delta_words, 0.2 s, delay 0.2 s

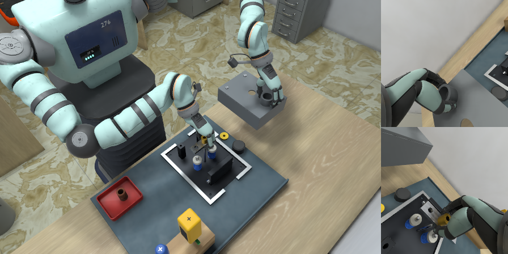R 5 732 508, -1 100 0, 67 1 -75, 21, tips 13 22 104, 18 56 105, 3 56 105. L 201 653 606, -1 100 2, -66 -3 75, 32, tips 12 -17 104, 17 -61 105, 3 -62 105. Base. Camera 877, -4 79 61, 100 5 0

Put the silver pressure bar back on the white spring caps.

R left 1 down 9 tipaway 0 close 15t501515496i499490497m500494498 L up 1 tipaway 0 close 15t503470489i499520494m500510497 B500500500
